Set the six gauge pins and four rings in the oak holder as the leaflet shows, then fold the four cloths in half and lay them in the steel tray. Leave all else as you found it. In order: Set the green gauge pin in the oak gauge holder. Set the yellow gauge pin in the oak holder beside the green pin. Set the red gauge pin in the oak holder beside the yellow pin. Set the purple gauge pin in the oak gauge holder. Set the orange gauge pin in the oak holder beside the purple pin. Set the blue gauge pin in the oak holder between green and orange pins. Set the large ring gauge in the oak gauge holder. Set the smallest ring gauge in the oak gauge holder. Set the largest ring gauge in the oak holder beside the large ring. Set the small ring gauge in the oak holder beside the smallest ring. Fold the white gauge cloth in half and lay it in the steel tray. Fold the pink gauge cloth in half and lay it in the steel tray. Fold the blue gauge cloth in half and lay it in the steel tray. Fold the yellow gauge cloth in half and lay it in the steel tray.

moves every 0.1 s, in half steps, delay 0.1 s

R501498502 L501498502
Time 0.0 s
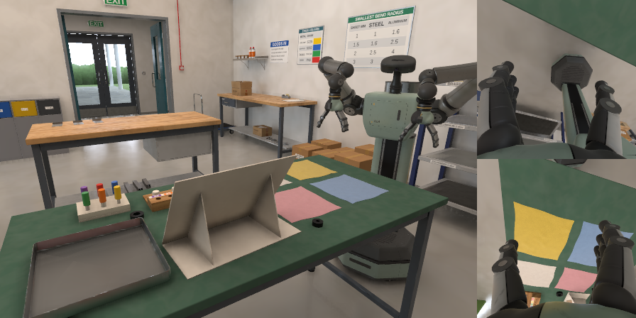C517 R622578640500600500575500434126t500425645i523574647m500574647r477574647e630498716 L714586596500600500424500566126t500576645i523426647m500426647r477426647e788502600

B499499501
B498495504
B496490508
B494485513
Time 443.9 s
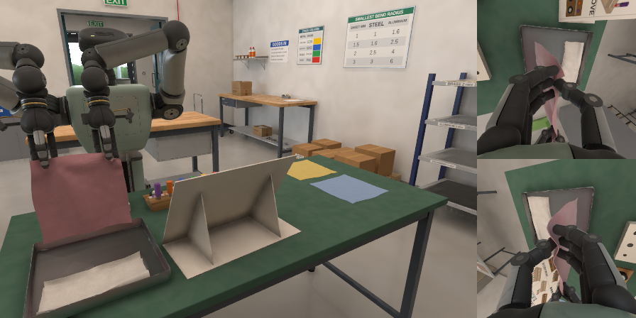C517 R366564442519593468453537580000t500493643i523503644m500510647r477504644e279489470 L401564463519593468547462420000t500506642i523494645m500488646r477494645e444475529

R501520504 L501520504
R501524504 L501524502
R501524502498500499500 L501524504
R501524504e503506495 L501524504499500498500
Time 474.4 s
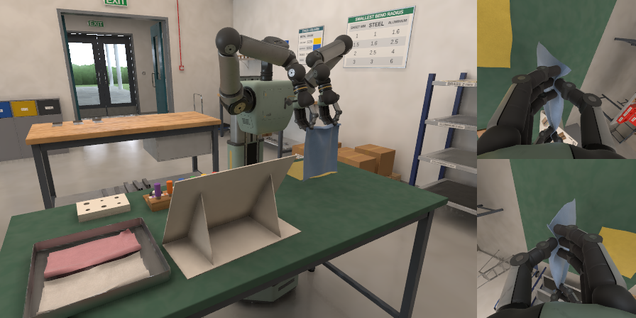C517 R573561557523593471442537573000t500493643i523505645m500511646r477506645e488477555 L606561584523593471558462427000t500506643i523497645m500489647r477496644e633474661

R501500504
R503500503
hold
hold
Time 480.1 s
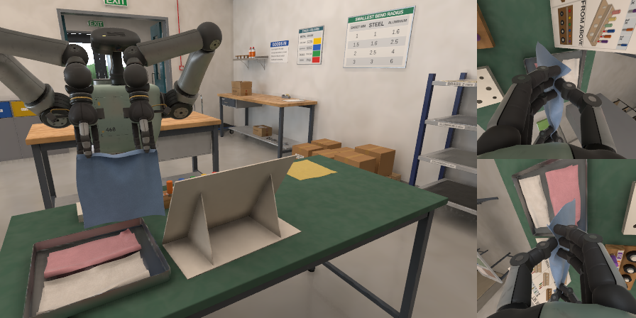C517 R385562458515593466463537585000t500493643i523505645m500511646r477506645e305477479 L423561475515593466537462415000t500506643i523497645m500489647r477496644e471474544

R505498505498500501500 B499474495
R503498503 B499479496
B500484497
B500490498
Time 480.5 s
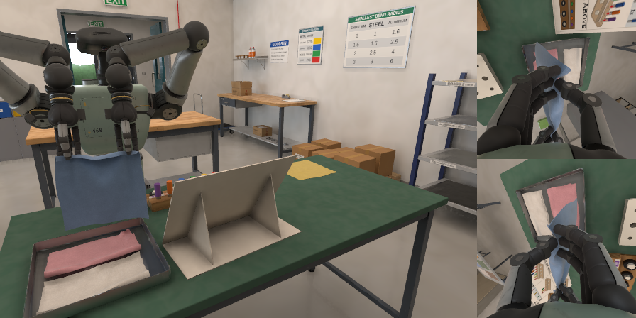C517 R374561454515593465464538585000t500493643i523505645m500511646r477506645e293477476 L412561471515593465536462415000t500506643i523497645m500489647r477496644e460474538

hold
hold
hold
hold
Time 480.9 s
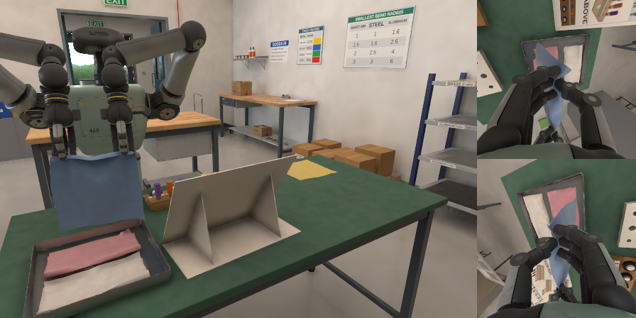C517 R372561453514593465464538585000t500493643i523505645m500511646r477506645e290477475 L411561470515593465536462415000t500506643i523497645m500489647r477496644e458474537

hold
hold
hold
hold
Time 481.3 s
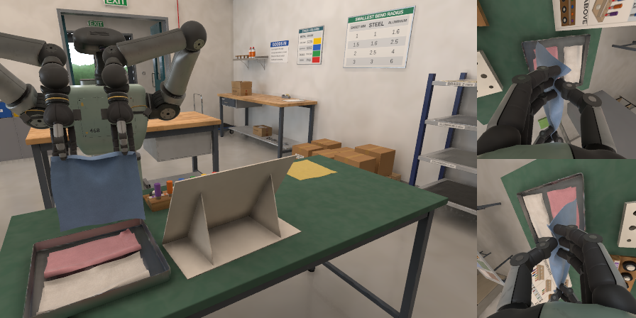C517 R372561453514592465465538585000t500493643i523505645m500511646r477506645e290477475 L411561470515593465536462415000t500506643i523497645m500489647r477496644e458474537

hold
hold
hold
hold
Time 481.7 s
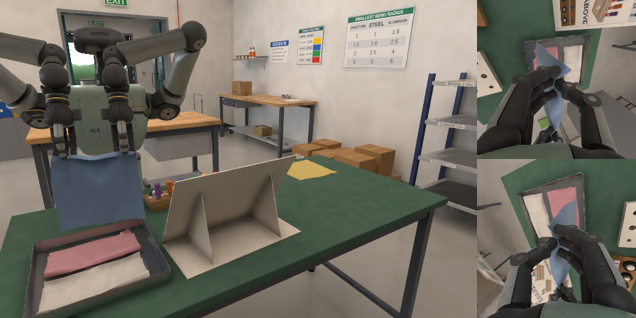C517 R372561453514592465465538585000t500493643i523505645m500511646r477506645e290477475 L411561470515593465536462415000t500506643i523497645m500489647r477496644e458474537

hold
hold
R502498499 L502498499
R502498493 L502498493
R504500484500498500500 L503500487500498500500
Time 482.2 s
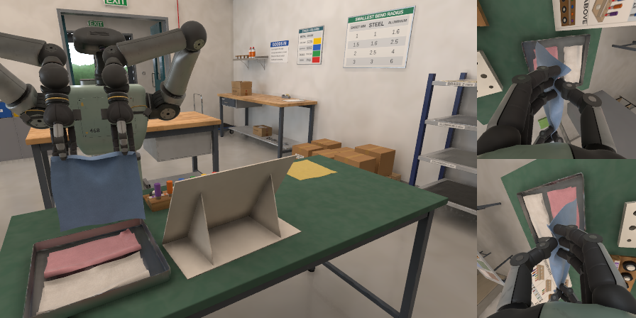C517 R372561453514592465465538585000t500493643i523505645m500511646r477506645e290477475 L411561470515593465536462415000t500506643i523497645m500489647r477496644e458474537

R504500476500496500500 L503502481500496500500
R504500470500496500500 L503500474
R507500465500496500500 L503500468500496500500
R510500460500496500500 L504500463
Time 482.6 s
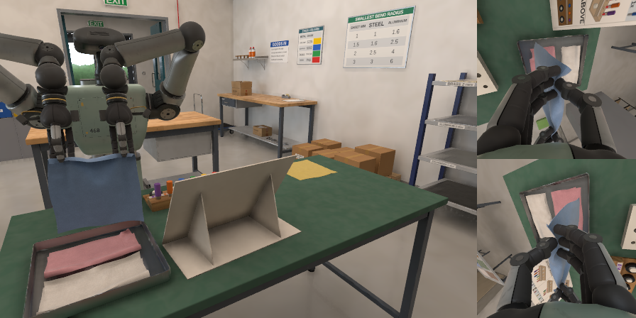C517 R373562448515593465463538585000t500493643i523505645m500511646r477506645e290479473 L412562465515593466537463415000t500506643i523497645m500489647r477496644e456475534

R508500456500496500500 L506500461498496501500
R509502452499494498500 L507500459498494501500
R511500449498494499500e509508489 L507500459499494498500
R509500452498496501500e514506490 L507502459499494498500
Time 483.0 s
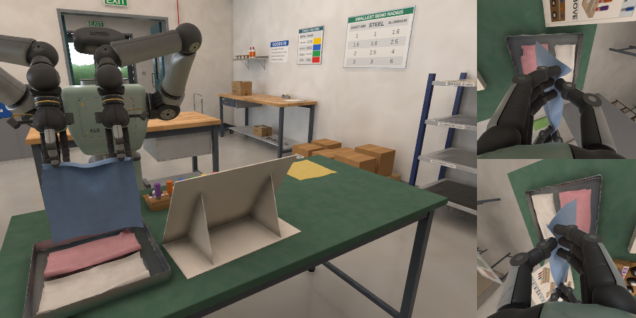C517 R375562437517593466460537583000t500493643i523505645m500511646r477506645e291482470 L413562456516593466541463417000t500506643i523497645m500489647r477496644e453477529

R509500452500494500500e515510487 L507502457500494500500
R512502453500494500500 L507502459
R510502456499496498500 L506502461498496501500
R509502458499496498500 L506502463498494501500
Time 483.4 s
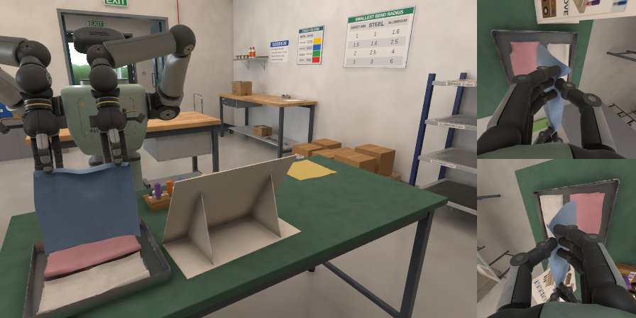C517 R377563426518593467456537582000t500493643i523505645m500511646r477506645e294483468 L414563446518593468544463418000t500506643i523497645m500489647r477496644e449479524

R508502462498496501500 L505502467
R508504469498496501500 L505502474499498498500e479506483
R506502476 L504502478498496501500
R504502484500498500500 L503502487498498501500
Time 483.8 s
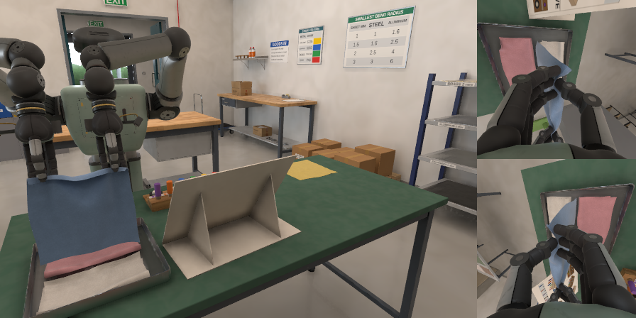C517 R379564417519593468454538580000t500493643i523505645m500511646r477506645e296485465 L416564438519593468546463419000t500506643i523497645m500489647r477496644e445481520

R504504491500498500500 L500504494
R501506498 L501506498
R501506502 L501508502
R501510504 L501512504
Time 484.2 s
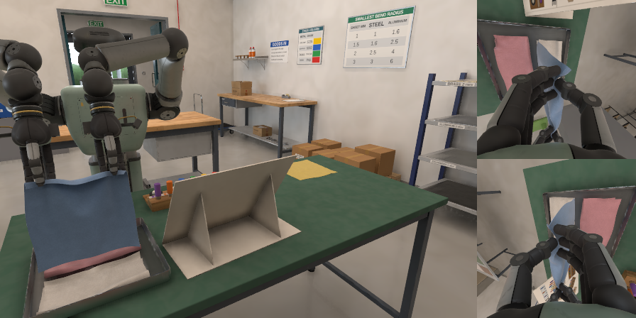C517 R380565414519593468453537580000t500493643i523505645m500511646r477506645e297487464 L416565435519593468547463420000t500506643i523497645m500489647r477496644e444482518

R501514504 L501514504
R501516504 L501516504500498500500
R501518504 L501518504
R501518502 L501520502
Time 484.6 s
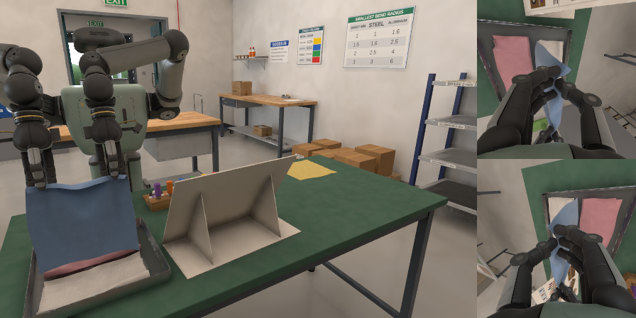C517 R380568414519593468453538580000t500493643i523505645m500511646r477506645e297488463 L416568435519593468547462420000t500506643i523497645m500489647r477496644e444483517

R501518502 L501518502
R501516502498500499500 L502516501
R502516499e505504496 L504516499
R505516495 L505516496498500499500
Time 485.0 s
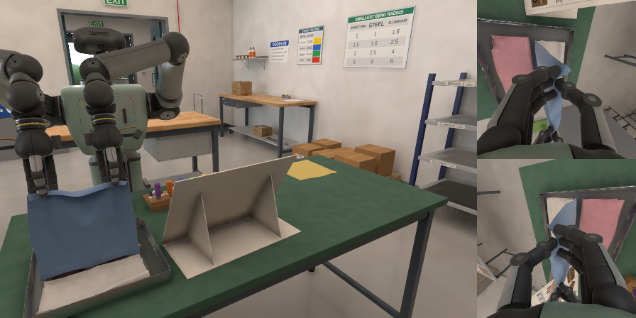C517 R380573414520592467453538579000t500493643i523505645m500511646r477506645e297490462 L416573435520593468547462420000t500506643i523497645m500489647r477496644e445485515

R509516493 L507516494
R508518492 L508518492
R509518487 L509518487
R512518484499500498500 L510518485
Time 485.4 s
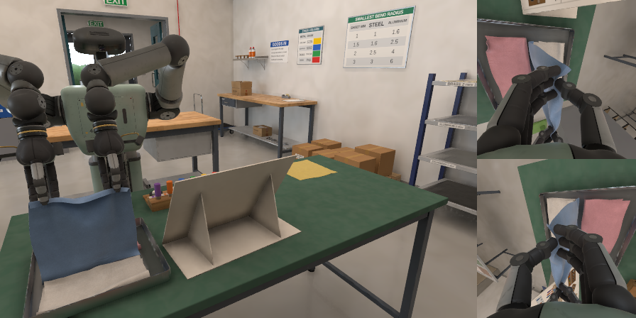C517 R381577412520592467453538579000t500493643i523505645m500511646r477506645e299491460 L417577433520592467547462421000t500506643i523497645m500489647r477496644e445488513

R514520482 L514518482
R515520479 L515522479498500499500
R517520479498500501500 L514522477
R516520477498500499500 L516520477
